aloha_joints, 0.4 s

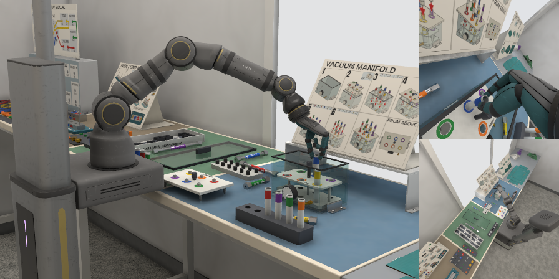R joints 22 46 -24 72 -12 36 49, 495 -405 130, -1 -2 -100, 25 -97 2, 5, tips 13 26 104, 13 49 106, 6 38 53. Torso joints 583. Base. Camera -734 -1439 553, 61 76 -23, 78 -63 0
[0.389, 0.798, -0.415, 1.259, -0.218, 0.621, 0.849, 0.06, 0.013, 0.026, 0.104, 0.013, 0.049, 0.106, 0.006, 0.038, 0.053, 0.583, 0.000, 0.000, 0.000]

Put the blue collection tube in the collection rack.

[0.383, 0.829, -0.422, 1.275, -0.219, 0.578, 0.870, 0.00, 0.014, 0.038, 0.100, 0.015, 0.037, 0.102, 0.006, 0.038, 0.053, 0.583, 0.000, 0.000, 0.000]
